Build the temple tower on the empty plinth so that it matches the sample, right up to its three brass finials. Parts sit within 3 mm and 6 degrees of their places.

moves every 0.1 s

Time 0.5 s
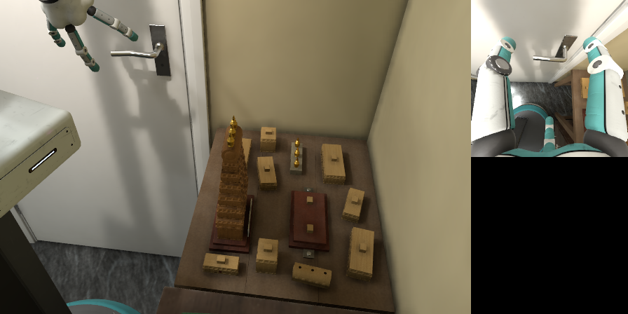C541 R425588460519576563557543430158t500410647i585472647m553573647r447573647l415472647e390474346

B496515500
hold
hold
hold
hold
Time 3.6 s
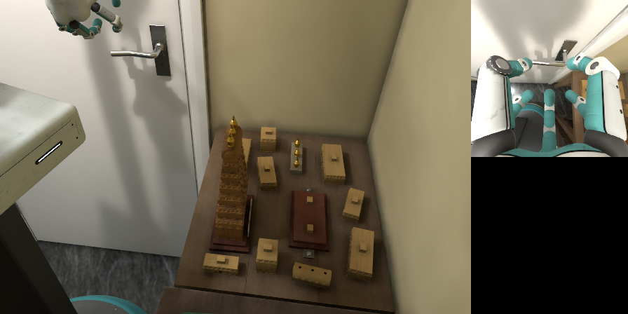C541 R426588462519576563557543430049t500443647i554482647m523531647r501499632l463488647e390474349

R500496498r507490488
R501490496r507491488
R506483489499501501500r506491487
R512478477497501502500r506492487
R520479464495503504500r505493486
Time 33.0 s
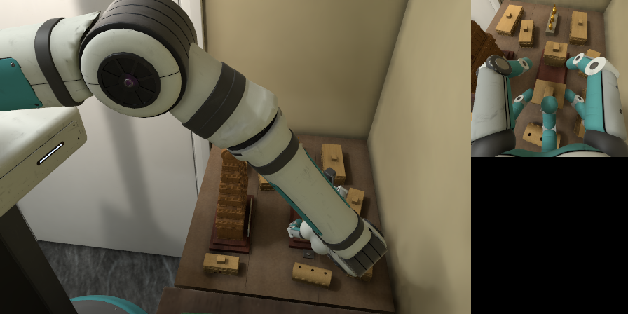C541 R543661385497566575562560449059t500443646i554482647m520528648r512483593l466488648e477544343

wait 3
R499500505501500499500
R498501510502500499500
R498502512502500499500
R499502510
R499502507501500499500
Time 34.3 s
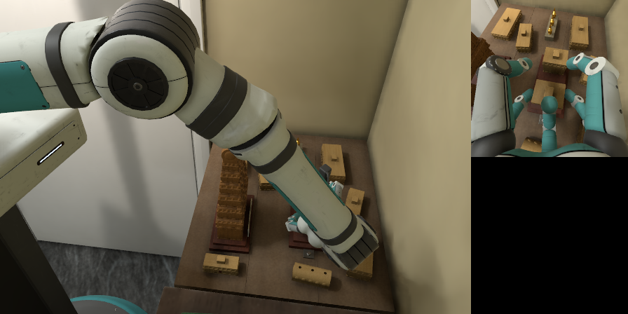C541 R543664392498564577563560451059t500443646i554482647m520528648r512483593l466488648e477546345

R499502500
R499503499
R499505499
R499506499
R499503500
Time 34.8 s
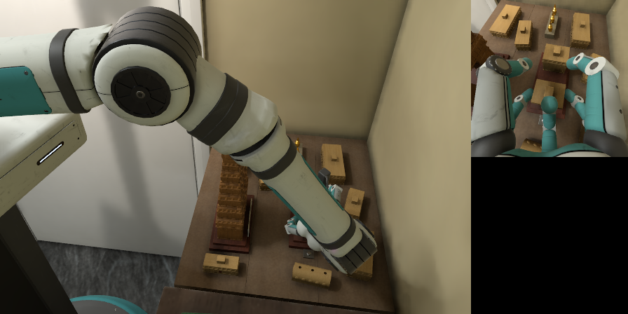C541 R543667392498564577563560451059t500443646i554482647m520528648r512483593l467488648e478549345

R499500500
hold
hold
Rt500487500i514495499m508511501l487496501
Rt500492502i510497501m510514503l483494503
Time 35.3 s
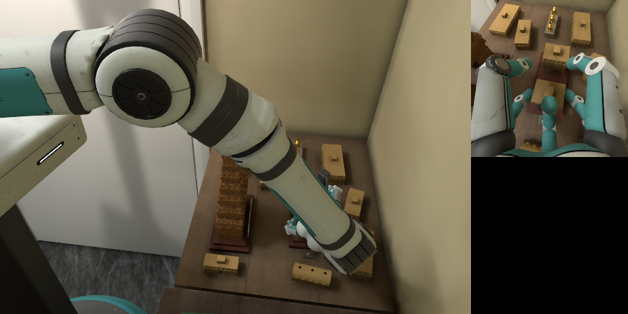C541 R543667392498564577563560451061t500441647i556482647m520529648r512483593l466487648e478549345

Ri509497501m511514503
Rt500496502i505499501m511514501l483495501
Rt500494501i505498501m511515500l482495500
Rt500493501i506498500m511515499l482496499
Rt500492500i506498500m511515498l482495498
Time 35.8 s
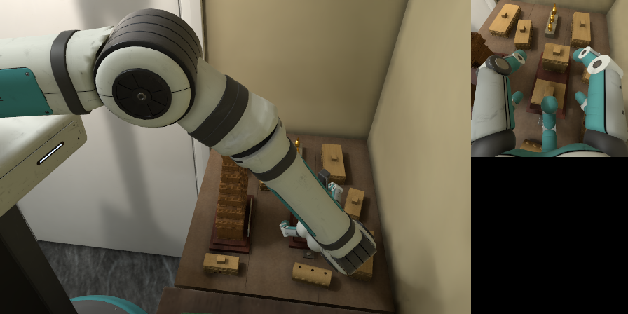C541 R543667392498564577563560451087t500429649i569477648m537551650r512483593l439479651e478549345

Rt500492500i506498500m509512498l485496497
Rt500492500m507510498l488496498
Rt500493499i505499500m505507499l491497498
Rt500492499i505499500m504505499l494498499
Rt500492498i505498499m503505499l494498499
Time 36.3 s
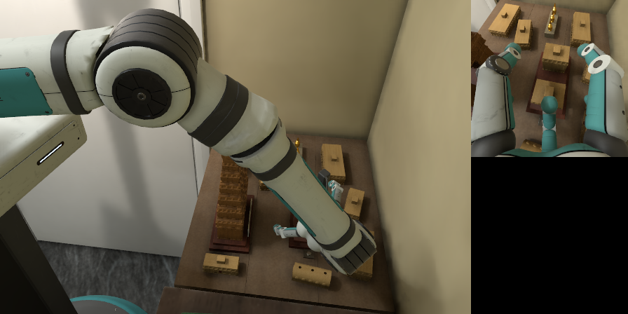C541 R543667392498564577563560451107t500417648i577475648m547565648r512483593l422474648e478549345

Rt500493498i505498499m503505499l495499499
R499496499t500493498i505498499m503504499l495499499
R499490500500501500500m503504499l496499499
R499480504499504501500t500496499i504499499m503503499
R499470511498508502500
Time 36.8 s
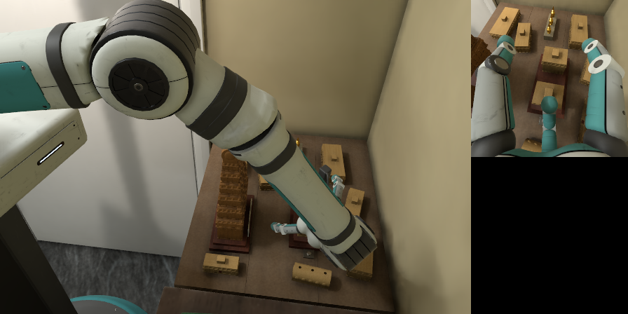C541 R543663392499565576561560449118t500407646i584473647m552571647r512483593l415472647e477545346

R500465528496514504500
R500466544494520506500
R497473554493524507500
R492480555493526508500t500501500
R487487552494527508500
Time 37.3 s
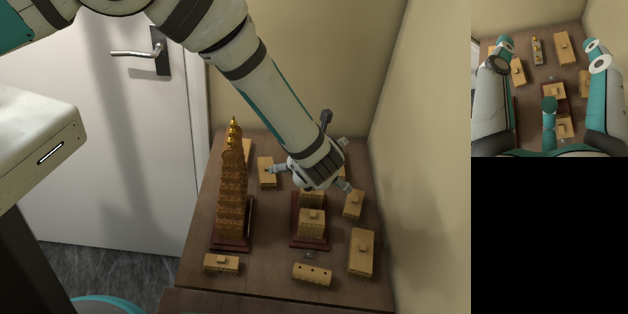C541 R543649415518573565531559425119t500407646i585473646m553572646r512483593l414472646e468523362

R484490548494527508500
R480494545495527508500
R476497542495527507500
R472500539495528506500
R469501536495528505500
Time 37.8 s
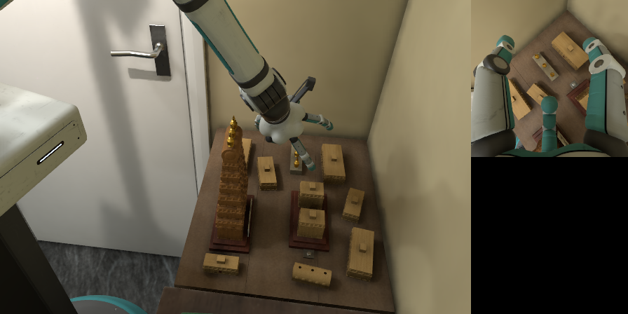C541 R533647438535583544481552417119t500408646i585473646m553572646r512483593l414472646e456513382

R466503531496526504500
R465505526496524503500
R460508524496524502500
R454510525495526502500
R449515522494526501500
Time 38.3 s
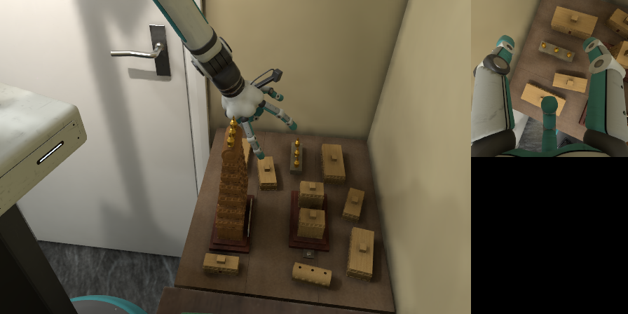C541 R514651452545588517441544432119t500408646i585473646m553572646r512483593l414472646e442513399

R446520518494524501500
R456522513495520500500
R472523507496515499500
R487519502497510499500
R496511499498505500500
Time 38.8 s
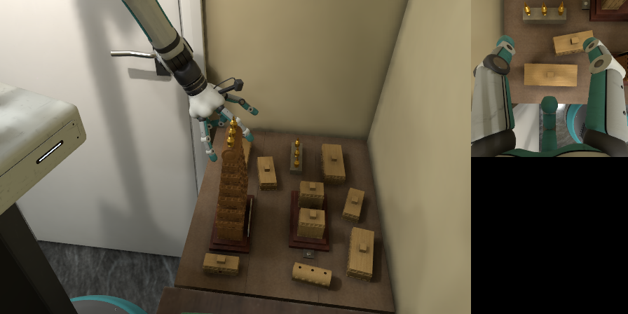C541 R495662458547588494421539452119t500408646i585473646m553572646r512483593l414472646e434522414

R500504499
hold
R500499499
hold
hold
hold
hold
R500499499
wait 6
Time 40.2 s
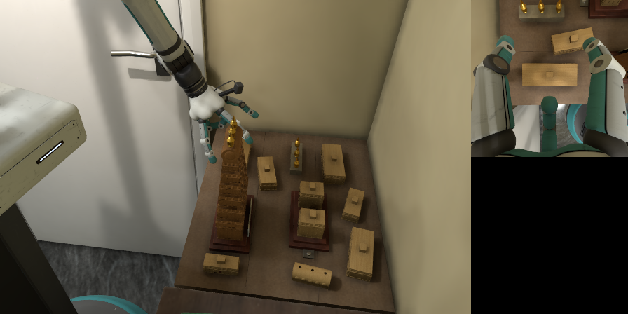C541 R495663457547588493421538453119t500408646i585473646m553572646r512483593l414472646e434523414

R506505497
R513511496
R520518495500501500500
R523522495
R520523495
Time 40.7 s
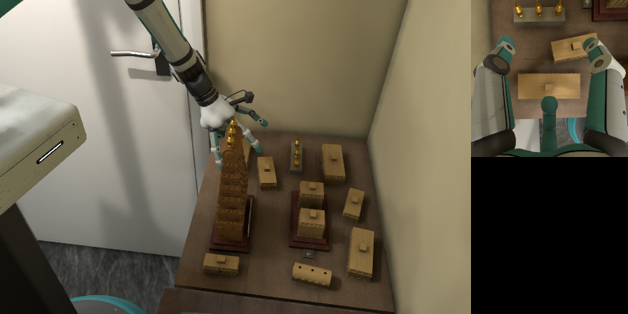C541 R503670456547588492420538453119t500408646i585473646m553572646r512483593l414472646e439530415

R515519496
R508512498
R503506499
R501502499
hold
